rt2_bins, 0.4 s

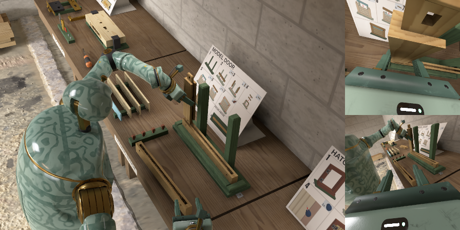R 387 -295 257, 17 97 -16, 99 -17 -1, 54. L 573 266 201, 66 11 -74, 18 -98 1, 56. Base. Camera 106 -1068 1323, 22 73 -65, 96 -29 0

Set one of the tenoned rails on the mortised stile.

0 128 128 128 128 128 128 130 128 128 114 128 128 128 146 128 128 128
